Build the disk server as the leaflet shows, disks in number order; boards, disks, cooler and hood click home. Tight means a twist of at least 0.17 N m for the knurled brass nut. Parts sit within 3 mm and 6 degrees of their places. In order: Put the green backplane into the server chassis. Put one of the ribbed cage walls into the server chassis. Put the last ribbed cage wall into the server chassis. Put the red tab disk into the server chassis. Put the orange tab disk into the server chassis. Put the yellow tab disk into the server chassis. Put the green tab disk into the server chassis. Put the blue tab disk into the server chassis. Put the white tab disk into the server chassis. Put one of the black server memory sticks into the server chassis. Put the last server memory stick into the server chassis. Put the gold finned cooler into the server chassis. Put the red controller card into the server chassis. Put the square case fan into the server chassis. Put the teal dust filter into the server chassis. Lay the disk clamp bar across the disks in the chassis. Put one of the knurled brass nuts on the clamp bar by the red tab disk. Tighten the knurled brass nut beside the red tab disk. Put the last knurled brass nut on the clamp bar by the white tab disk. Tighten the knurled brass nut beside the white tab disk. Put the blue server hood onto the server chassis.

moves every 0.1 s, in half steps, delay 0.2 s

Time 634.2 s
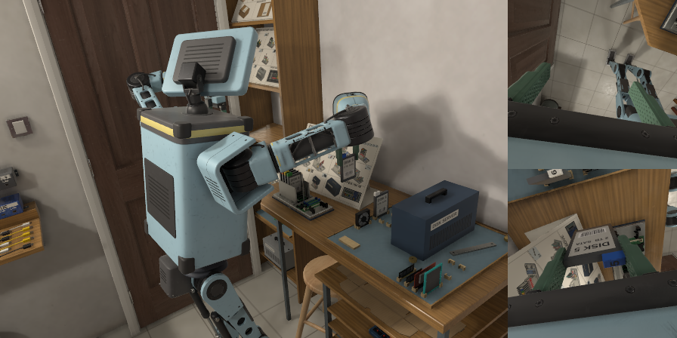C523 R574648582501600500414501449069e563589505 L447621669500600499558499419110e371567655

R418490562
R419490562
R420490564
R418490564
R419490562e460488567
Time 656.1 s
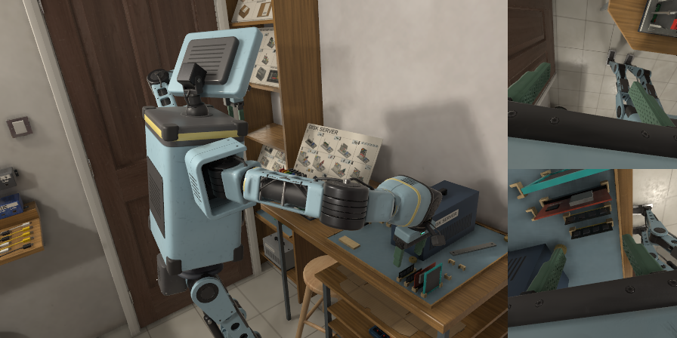C523 R595690478491599514414500449079e540609431 L469621663500600499544499410110e392567663

R499534498
R500520500e504500505
R501508502502500499500
R501502502
hold
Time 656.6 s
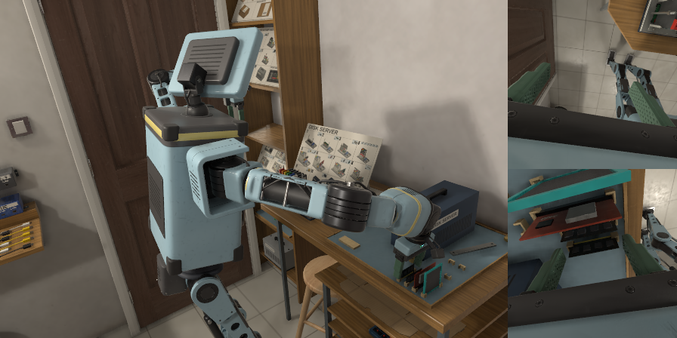C523 R596697478492599515414501449079e541611433 L469621663500600499544499410110e392567663

hold
R499500498500500500460
R500500500500500500460
R500500500500500500460
R500500500500500500460
R500500500500500500490
R500500500500500500490
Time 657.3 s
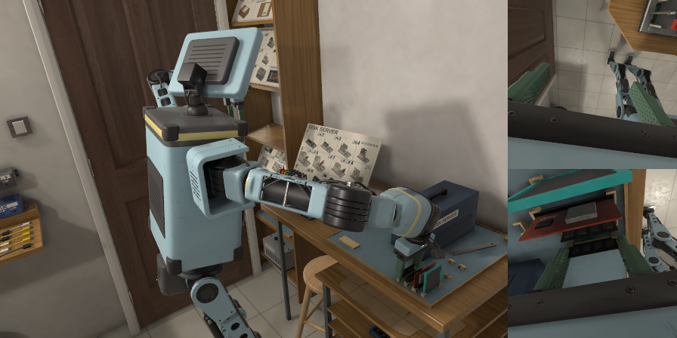C523 R596697478492599515414501449067e541611432 L469621663500600499544499410110e392567663

R500496500500500500490
R500486500
R500474500
R500464500
R500460500
R500460500
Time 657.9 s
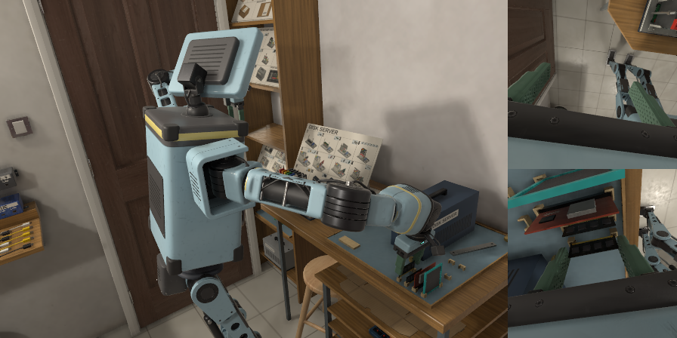C523 R596693478492599515414501449067e541610431 L469621663500600499544499410110e392567663

R500470500
R500486500
hold
hold
R488494526
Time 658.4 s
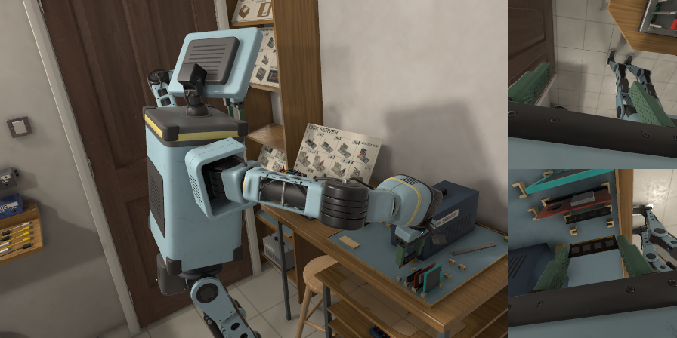C523 R595686478492598515414501449067e539608430 L469621663500600499544499410110e392567663

R476486554
R467480577e514486519
R462480589e520484528
R461480594
R460482594
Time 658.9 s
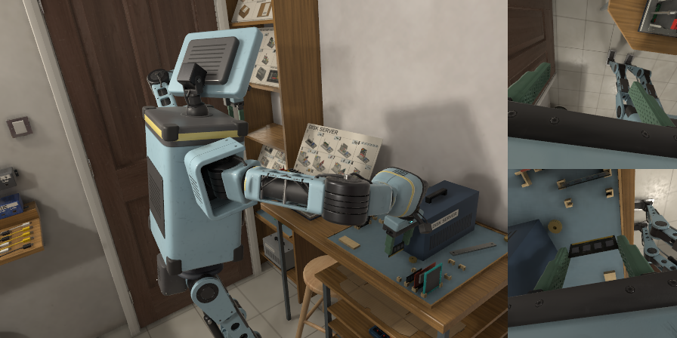C523 R590683491492599515414501449067e541606432 L469621663500600499544499410110e392567663

R460478596
R458480595
R458482595e527484555
R460482596
R460482594
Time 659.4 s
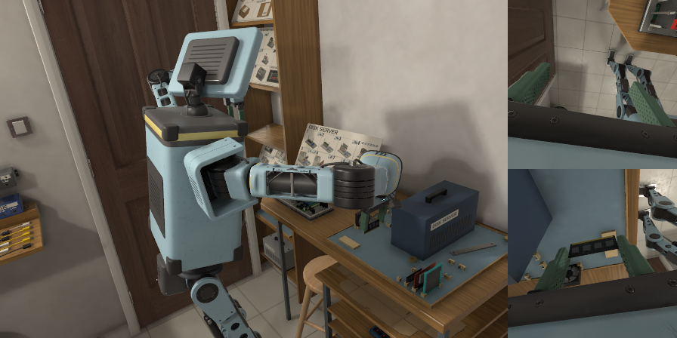C523 R579678517492599515414501449067e547604442 L469621663500600499544499410110e392567663

R460484594
R460482594
R460482594e518484580
R460482594
R462480596500500500500
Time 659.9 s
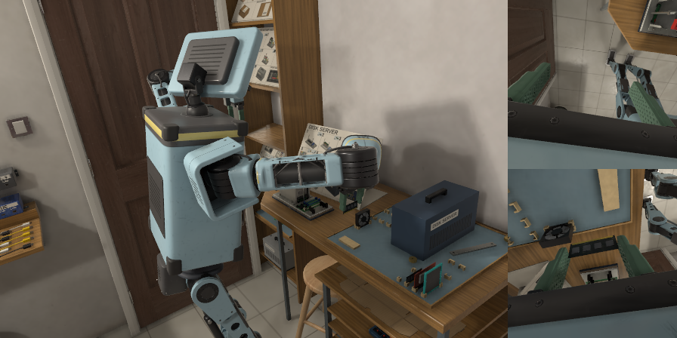C523 R568673543492599515414501449067e554600461 L469621663500600499544499410110e392567663

R460482594
R460482594
R460482594
R460482594e490488590
R460482594e484488592
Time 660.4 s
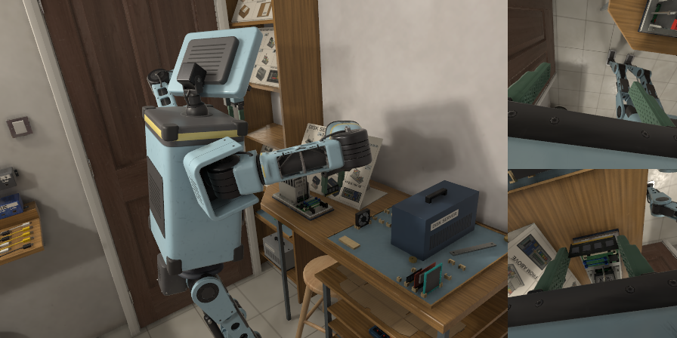C523 R557667569492599515414500449067e556597484 L469621663500600499544499410110e392567663

R460480596e479494591
R461482594e475498590
R462486587
R471494568
R480508547501500502500
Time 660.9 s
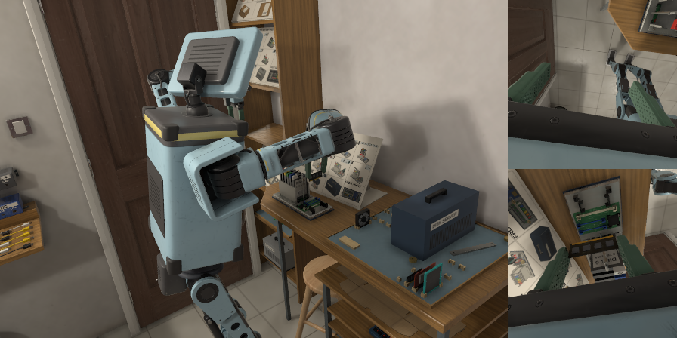C523 R545662598492599514414500449067e549596514 L469621663500600499544499410110e392567663

R490524525
R497534511
R499538502
R498540501
R500540500
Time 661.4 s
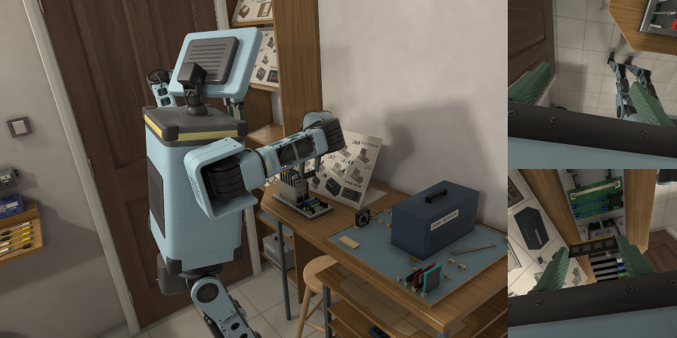C523 R542669605491599515414500449067e546600521 L469621663500600499544499410110e392567663

R500538500
R499540498
R500538500
R500538500
R500536500
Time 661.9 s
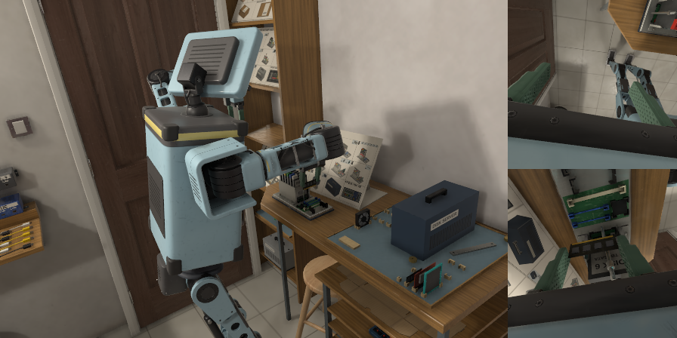C523 R541680604491599514414499449067e546607522 L469621663500600499544499410110e392567663

R500522500
R500506500
hold
hold
R499514498499500498500
R499528498501500498500
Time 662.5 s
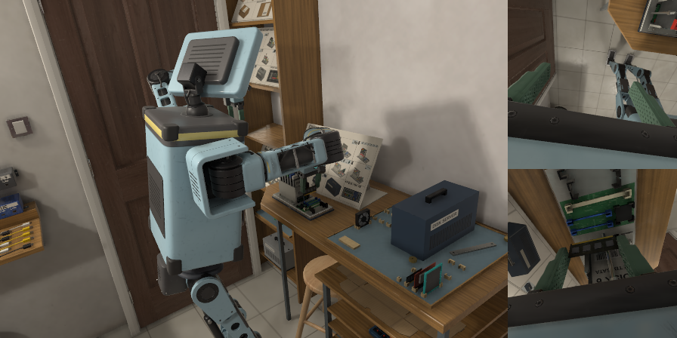C523 R541685604491599515414500449067e546609523 L469621663500600499544499410110e392567663

R500532500
R500526500
R500522500
R500518500
R500514500
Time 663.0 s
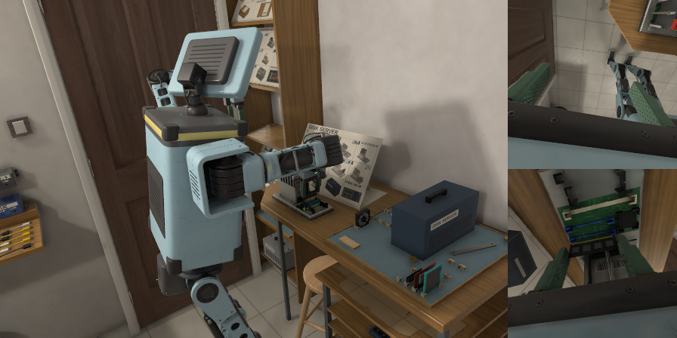C523 R541691604492599515414501449067e545613523 L469621663500600499544499410110e392567663

R502512499
R502514499
R502516499
R502516499
R502518499
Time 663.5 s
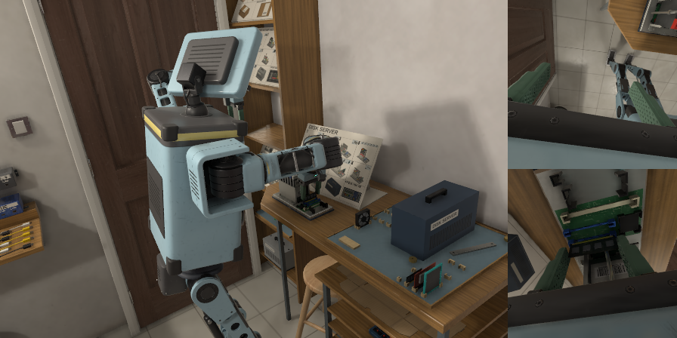C523 R541693604492598516414501449067e545614523 L469621663500600499544499410110e392567663

R500516500
R500516500
hold
hold
R502510499
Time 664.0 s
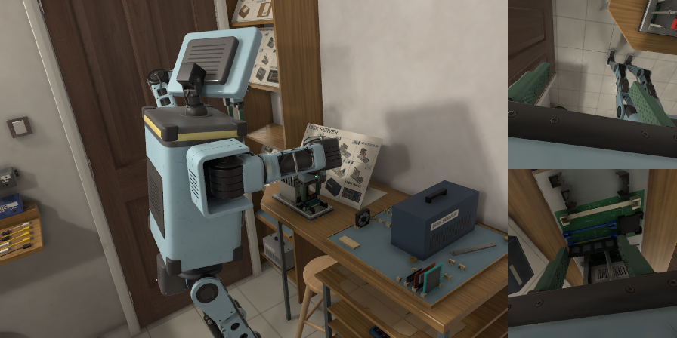C523 R541694604492598515414501449067e545615523 L469621663500600499544499410110e392567663

R502504499
R502500499
R500498500
hold
hold
hold
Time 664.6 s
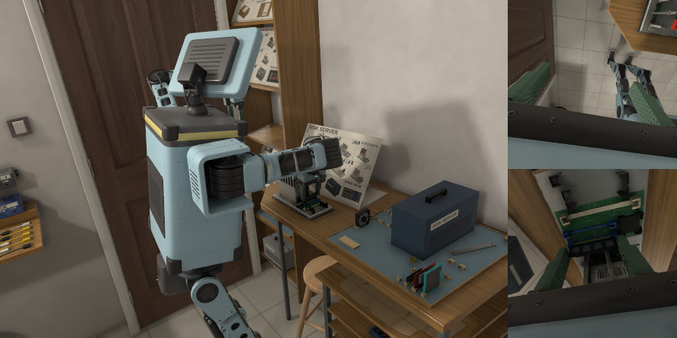C523 R541694604492599515414501449067e545615523 L469621663500600499544499410110e392567663

R502500499500500500510
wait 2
R498502501
R498498501
R500478500
R503456497
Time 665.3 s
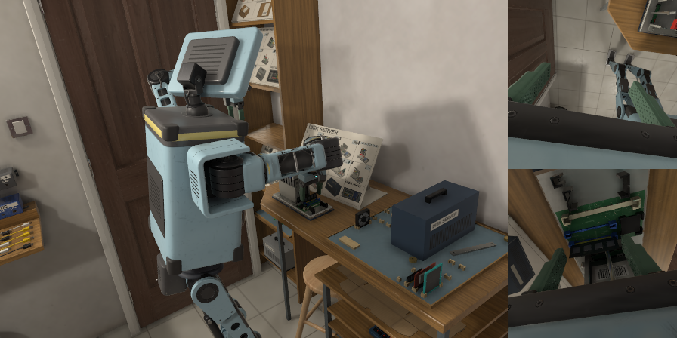C523 R542694604492599515414501449077e545615523 L469621663500600499544499410110e392567663

R510440476e515454477
R520438453498500499500e523448456
R530450429498500499500e530456436
R536470413496500499500
R542476405496500499500
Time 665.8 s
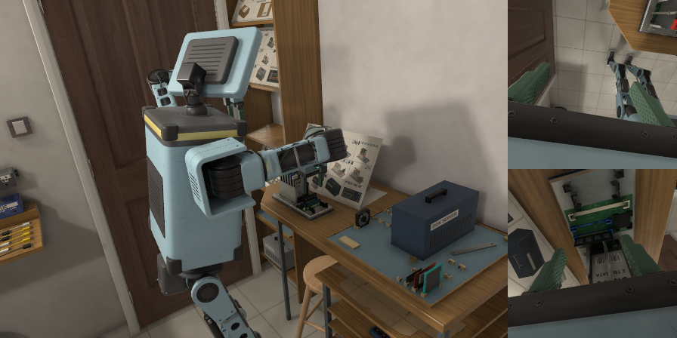C523 R545680598493599515414502448077e550604513 L469621663501600499544499410110e392567663

R542476405496500499500
R540476406496500499500
R539476406496500499503
R540478406496500499500
R541478408e500480417
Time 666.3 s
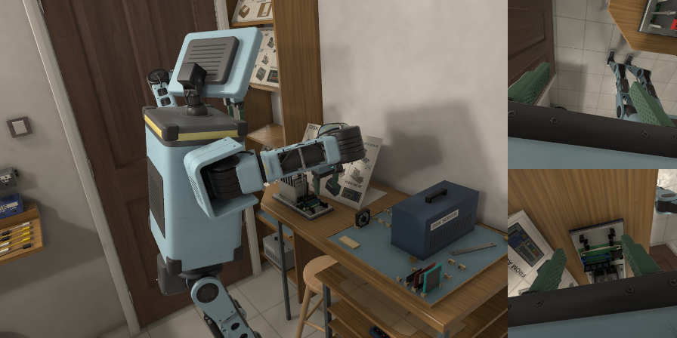C523 R555674574494599512414501449077e555598494 L469621663500600499544499410110e392567663

R541476408496500499500
R540476406495500497500
R540478406
R540478406496500499500
R541476408496500499500
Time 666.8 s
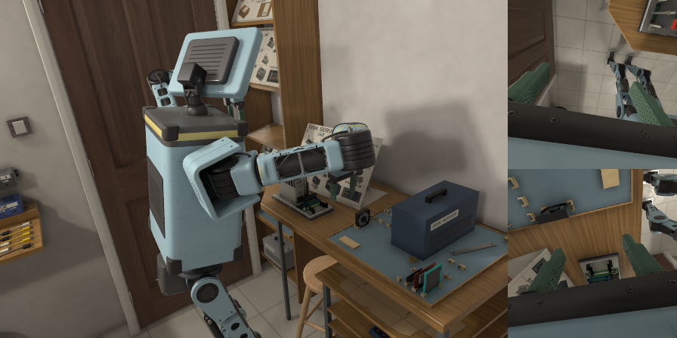C523 R566667549496600509414501449080e555594470 L469621663500600499544499410110e392567663

R541476408496500499500e477492432
R541482408496500499500e473492433
R542488405495500497500
R542496405
R542502403496502499500
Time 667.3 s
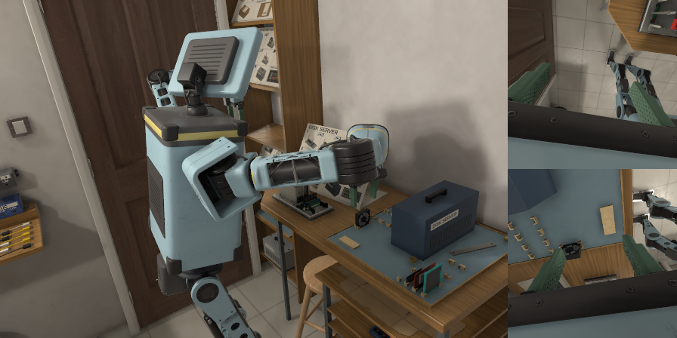C523 R578661520497600506414500448080e548593446 L469621663501600499544499410110e392567663

R542512405
R542522410497500497500
R539538415497500497500
R535550418496500499500e485516475
R535554418496500499500e488514480
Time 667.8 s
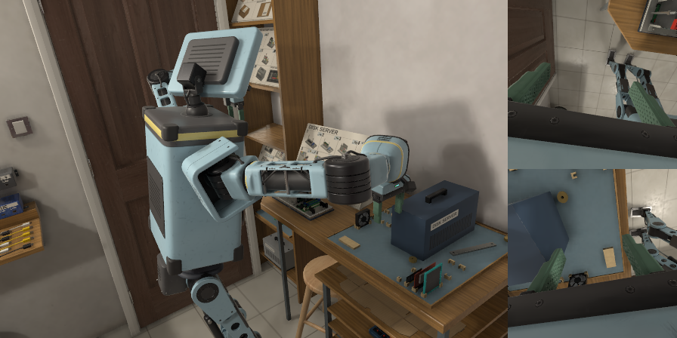C523 R590664495499600503414501449080e541598433 L469621663500600499544499410110e392567663

R536550422497500497500
R528550436
R519548457
R510548476
R504544491
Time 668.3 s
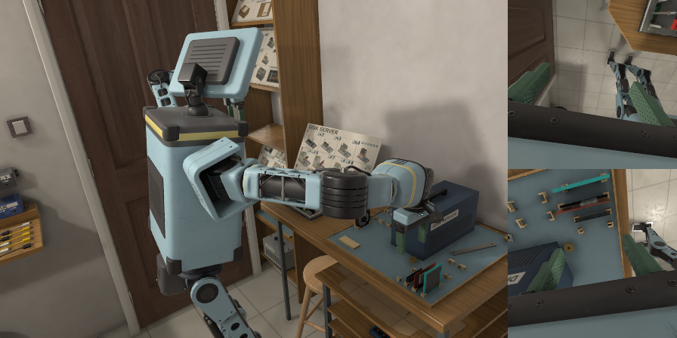C523 R598678475500600501414500449080e539603430 L469621663500600499544499410110e392567663

R501528498
hold
hold
hold
R498520501498500501500
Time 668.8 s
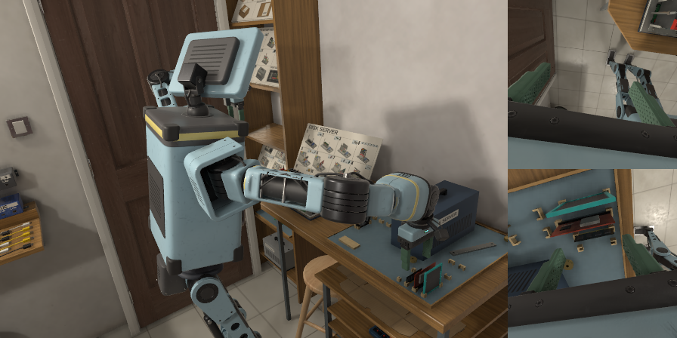C523 R599686472500600501414501449080e540605430 L469621663500600499544499410110e392567663

R496538501
R498546501
R500542500499500498500
R498532501
R498520501
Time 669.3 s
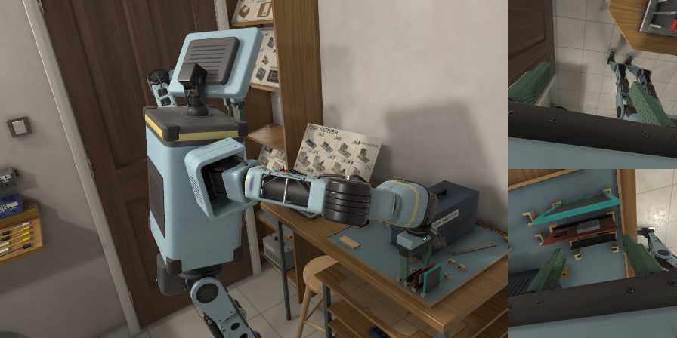C523 R599693473500600500414500449080e541607432 L469621663500600499544499410110e392567663

R500510500
hold
hold
R500500500500500500460
R500500500500500500460
R500500500500500500460
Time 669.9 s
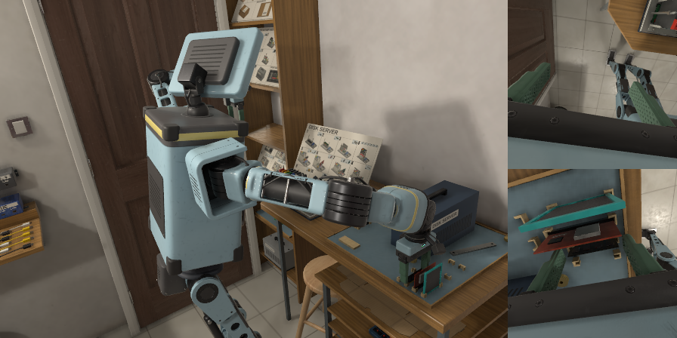C523 R599697473501600499414500449080e542609433 L469621663500600499544499410110e392567663

R500500500500500500490
R500498500500500500490
R500490500500500500490
R500480500
R500468500e497482497
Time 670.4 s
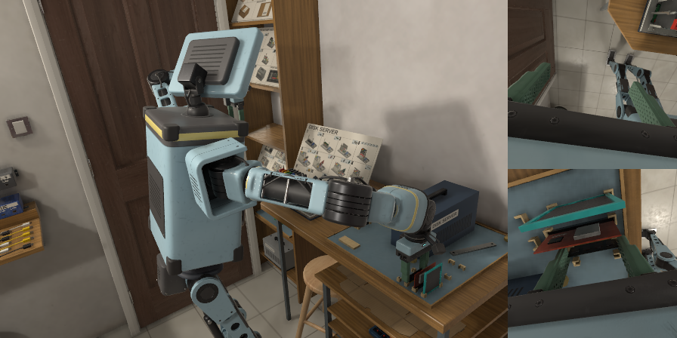C523 R599697473501600499414500449067e542609433 L469621663500600499544499410110e392567663

R500462500
R500460500
R498466499
R502476499
hold
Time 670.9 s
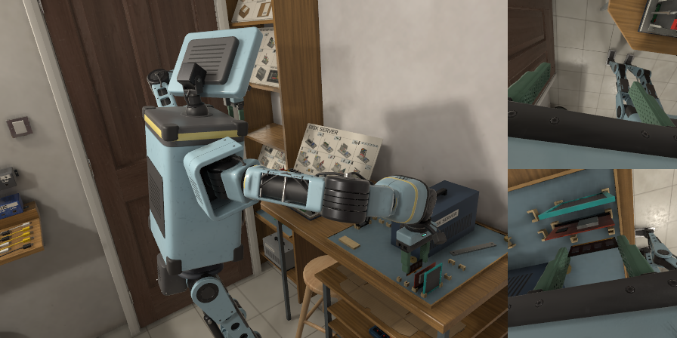C523 R599687473501600500414500449067e540605431 L469621663500600499544499410110e392567663

R501500502
hold
R497500505
R488494526
R478490554
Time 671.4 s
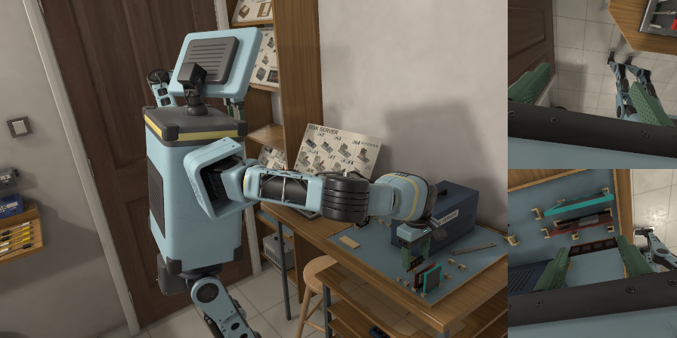C523 R599686473501600499414500449067e540605431 L469621663500600499544499410110e392567663

R467486577
R461484592
R458484597e526484541
R459486599
R459488599
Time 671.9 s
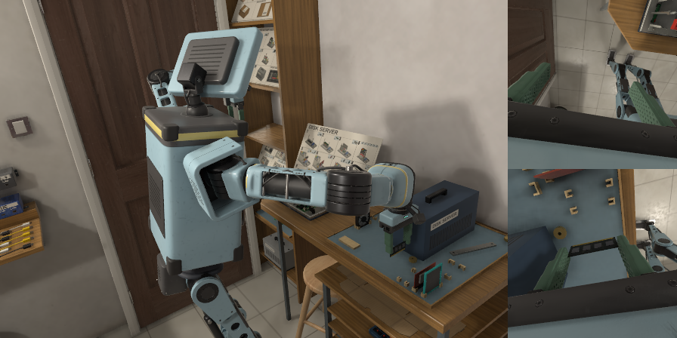C523 R591683491501600499414500449067e543603435 L469621663500600499544499410110e392567663

R458492597
R459490599
R459490599e527486569
R457492599
R458492597
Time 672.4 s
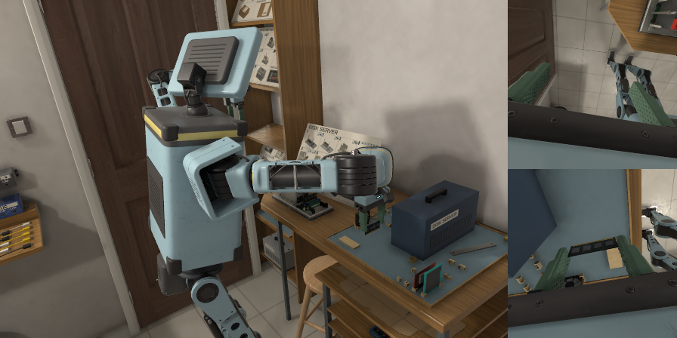C523 R578679521501600499414500449067e552599454 L469621663500600499544499410110e392567663

R458494597501500502500
R459498599
R457500599e510496590
R459500599
R459498599
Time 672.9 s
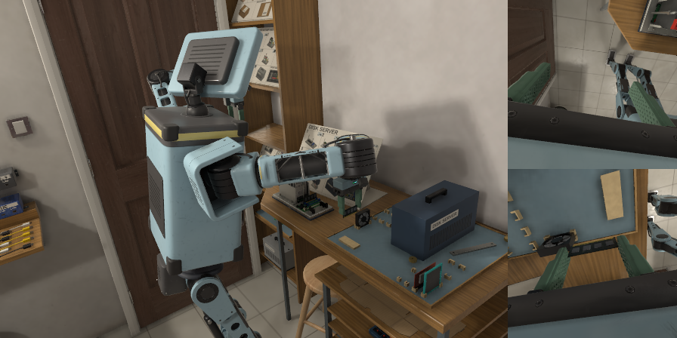C523 R568678545500600499414499449067e556599472 L469621663500600499544499410110e392567663

R458498597
R458498597
R458500597
R459500599
R459500599e468506596
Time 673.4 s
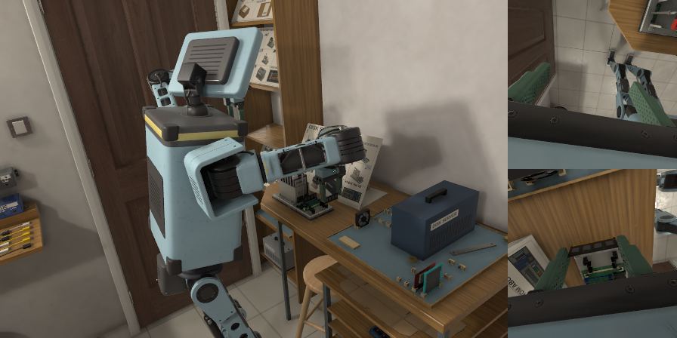C523 R556678572500600499414500449067e555600497 L469621663500600499544499410110e392567663

R461500594
R465500582
R475510559
R485518537
R493528521
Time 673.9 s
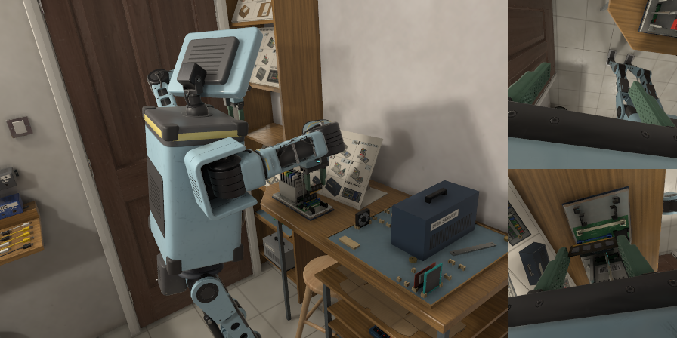C523 R546678597500600499414499449067e546603522 L469621663500600499544499410110e392567663

R496532509
R499522502
hold
hold
hold
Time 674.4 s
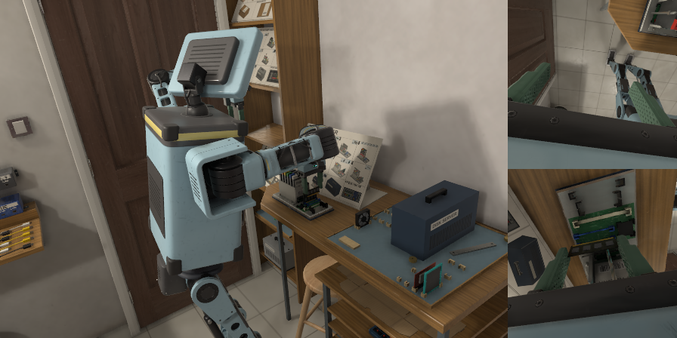C523 R544684601500600499414500449067e543608528 L469621663500600499544499410110e392567663

R498514499
R497528497499500498500
R498532499
R500528500
R500524500
R498520501
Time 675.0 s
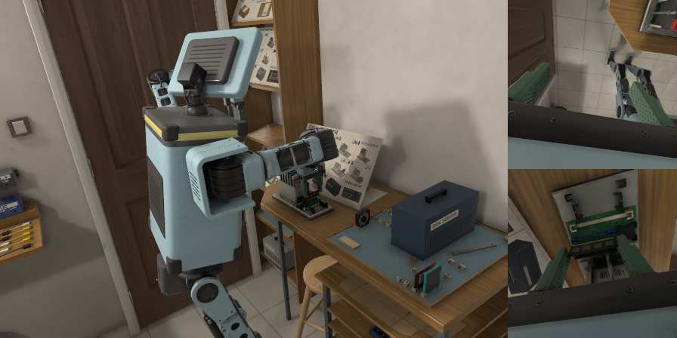C523 R544690600501600499414501449067e542611528 L469621663500600499544499410110e392567663

R500512500
R500514500
R500516500
R500518500500500500500
R500522500
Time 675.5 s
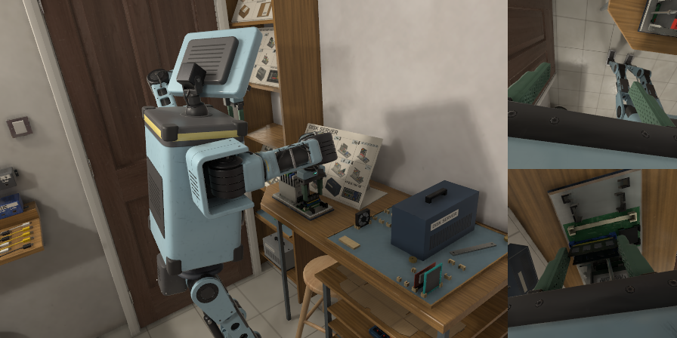C523 R544692600501600499414500449067e542612529 L469621663500600499544499410110e392567663

R500524500
R500520500
R500516500
R500518500
hold
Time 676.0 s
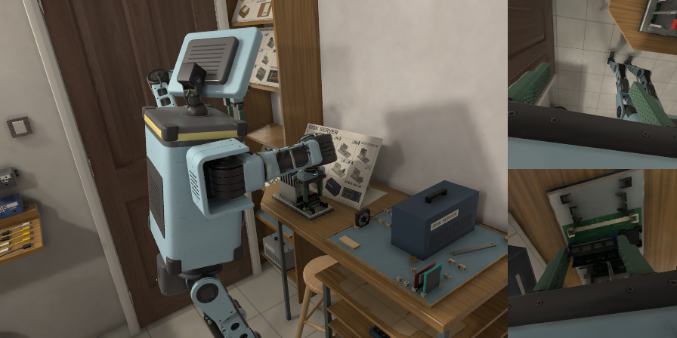C523 R544694600501600499414500449067e542613529 L469621663500600499544499410110e392567663

hold
R500510500
R500504500
R500500500
R500498500
hold
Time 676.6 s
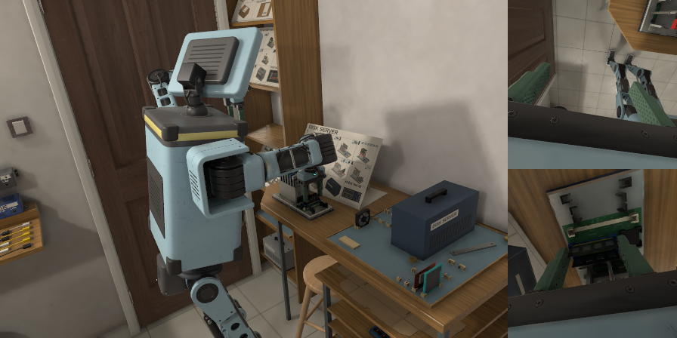C523 R544694600501600499414501449067e542613529 L469621663500600499544499410110e392567663

hold
hold
R500500500500500500510
hold
hold
hold
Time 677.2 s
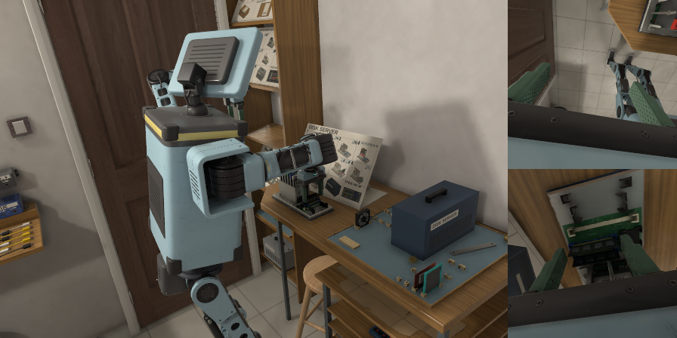C523 R544693601501600499414501449077e542613529 L469621663501600499544499410110e392567663

R500500500
R500482500
R500460500
R500436500
R500420500
R500410500
